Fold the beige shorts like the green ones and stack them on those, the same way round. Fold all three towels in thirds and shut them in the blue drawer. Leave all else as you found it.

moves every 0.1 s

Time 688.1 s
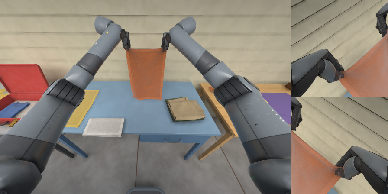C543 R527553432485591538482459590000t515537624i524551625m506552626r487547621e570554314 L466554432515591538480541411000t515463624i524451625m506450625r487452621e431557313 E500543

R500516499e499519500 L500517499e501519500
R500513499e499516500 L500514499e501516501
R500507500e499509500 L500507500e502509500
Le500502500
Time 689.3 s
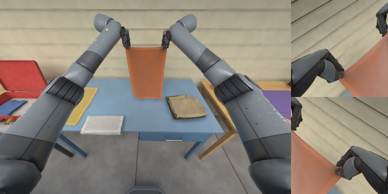C543 R527551432485591538482459590000t515537624i524551625m506552626r487547621e570552314 L466552432515591538480541411000t515463624i524451625m506450625r487452621e431556314 E500543

hold
hold
hold
hold
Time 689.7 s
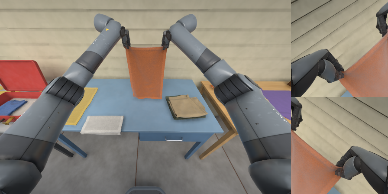C543 R527551432485591538482459590000t515537624i524551625m506552626r487547621e570552314 L466552432515591538480541411000t515463624i524451625m506450625r487452621e431556314 E500543

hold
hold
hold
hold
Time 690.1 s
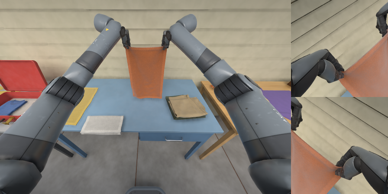C543 R527551432485591538482459590000t515537624i524551625m506552626r487547621e570552314 L466552432515591538480541411000t515463624i524451625m506450625r487452621e431556314 E500543

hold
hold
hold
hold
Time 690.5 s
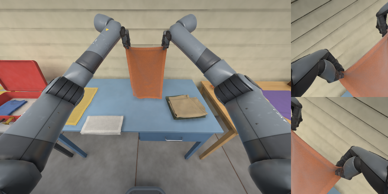C543 R527551432485591538482459590000t515537624i524551625m506552626r487547621e570552314 L466552432515591538480541411000t515463624i524451625m506450625r487452621e431556314 E500543

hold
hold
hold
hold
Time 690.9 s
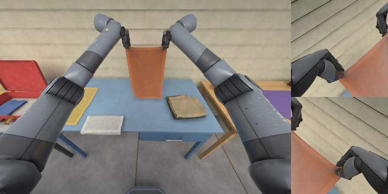C543 R527551432485591538482459590000t515537624i524551625m506552626r487547621e570552314 L466552432515591538480541411000t515463624i524451625m506450625r487452621e431556314 E500543

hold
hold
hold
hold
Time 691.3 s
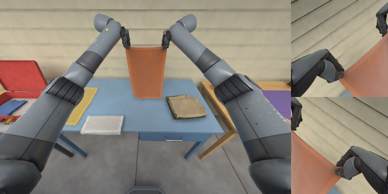C543 R527551432485591538482459590000t515537624i524551625m506552626r487547621e570552314 L466552432515591538480541411000t515463624i524451625m506450625r487452621e431556314 E500543

R499502494 L499501493
R498505487 L498503486
R498509479 L496506480
R497511473500499500500 L496508474
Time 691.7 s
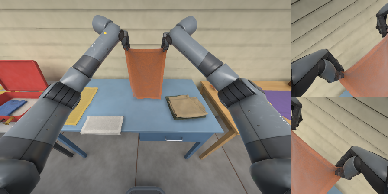C543 R527554427485591539482459589000t515537624i524551625m506552626r487547621e575557312 L466554427515591538481541411000t515463624i524451625m506450625r487452621e425561312 E500543

R499512471 L497510471
R500513471501500500500 L499512471500500500500
R500513472 L500513472501500500500
R500513472501499501500 L499513472
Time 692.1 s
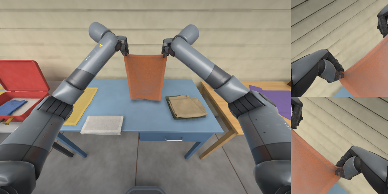C543 R526559415485590540482458589000t515537624i524551625m506552626r487547621e586565307 L465559415515590540481542411000t515463624i524451625m506450625r487452621e416572307 E500543

R500513472 L499514472
R500514472500500500500e520510485 L499514471500501499500
R499514472500500500500 L499514471501501499500
R499514472501500500500 L499514472
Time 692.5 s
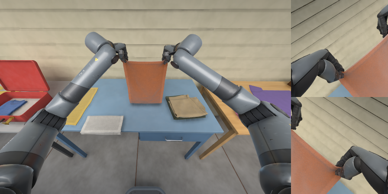C543 R526565402484590541482456588000t515537624i524551625m506552626r487547621e595571300 L465565403516590541481544412000t515463624i524451625m506450625r487452621e408581299 E500543

R500513472 L500514473500500500500
R500513472 L500514472
R500513473 L500514472
R500513472 L499514472
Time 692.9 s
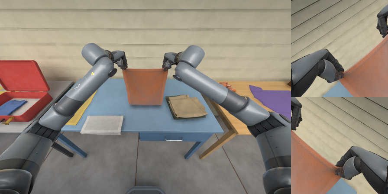C543 R526571390484589542482455588000t515537624i524551625m506552626r487547621e601576293 L465571391516589542481544412000t515463624i524451625m506450625r487452621e403588292 E500543

R499513472 L499513472
R499513472 L499513472
R500514473 L500514473
R500516474 L500516474
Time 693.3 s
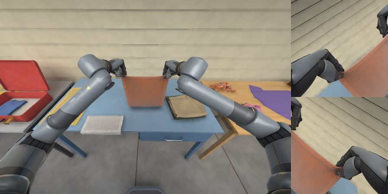C543 R526577378484589542482455588000t515537624i524551625m506552626r487547621e606580286 L465577379516589542481544412000t515463624i524451625m506450625r487452621e399594284 E500543

R500518475e511505483 L500518475
R500519476 L499520476e490509478
R500521478498500499500 L499522478498500501500e492508480
R500524481497500499500 L500523481497500501500e495508482
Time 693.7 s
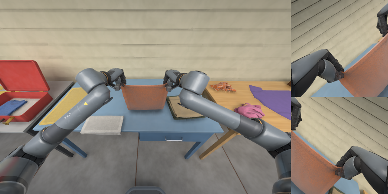C543 R526585368484590541482456588000t515537624i524551625m506552626r487547621e610583279 L465585368516590541481543412000t515463624i524451625m506450625r487452621e395599274 E500543

R500526484496500499500 L500525484496500500500
R500527485496500500500 L500527485496500501500
R500527485497500500500 L501527485497500501500
R500527484497500499500 L501527485497500501500
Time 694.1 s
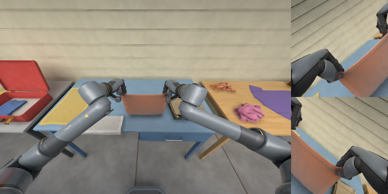C543 R526597361485592537482461590000t515537624i524551625m506552626r487547621e612587273 L465597361515592536481539410000t515463624i524451625m506450625r487452621e394603266 E500543

R500526484495500499500 L500526485495500501500
R500526485493499499500 L500525485493500501500
R500525485492499498500 L500525486492500502500
R500525485492500498500 L501526486492500502500
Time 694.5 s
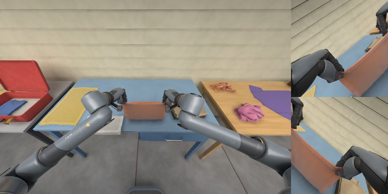C543 R526608354487595528480469593000t515537624i524551625m506552626r487547621e613589269 L465608354513595528480530407000t515463624i524451625m506450625r487452621e393606261 E500543

R500526485492500498500 L501526485492500502500
R500525485492500499500 L500524485492500502500
R501520487493500499500 L500520487493500501500
R501514491495500499500 L500515491495500501500
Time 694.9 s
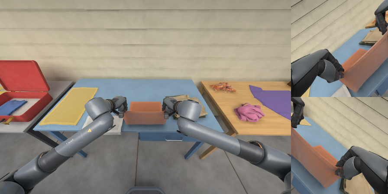C543 R527619347489598517480481596000t515536624i524551625m506552626r487547621e613591266 L465619348511598517479519404000t515463624i524451624m506450625r487452621e393607257 E500543

R500507496 L500508496
hold
R500500500
hold
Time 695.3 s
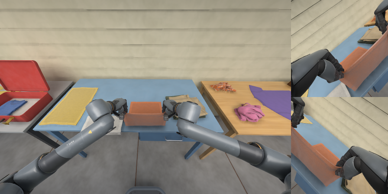C543 R527621346489598516480483596000t515536624i524551625m506552626r487547621e613592266 L465621347510598515479517404000t515463624i524451624m506450625r487452621e393607256 E500543

hold
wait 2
R500500499
hold
hold
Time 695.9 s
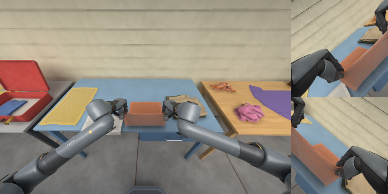C543 R527621346489598516480482596000t515536624i524551625m506552626r487547621e613592266 L465621347510598515479517404000t515463624i524451624m506450625r487452621e393607257 E500543

hold
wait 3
R500499496498500499500 L501500496498500500500
R500499491495500499500e503493504 L502501491495500501500
R500500486492500498500 L502501487492500502500
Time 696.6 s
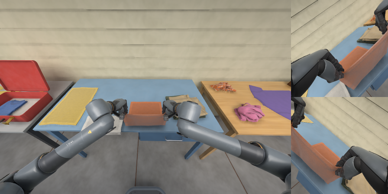C543 R527620344490599512480486597000t515536624i524550625m506552626r487547621e613590266 L466621345510599512479514403000t515463624i524451624m506450625r487452621e393607257 E500543

R500501482489500498500 L502502484490500503500
R500500481488500498500 L502501482488501503500
R500501482488500497500 L501502482488501503500
R500501485490500497500 L501502486490500502500
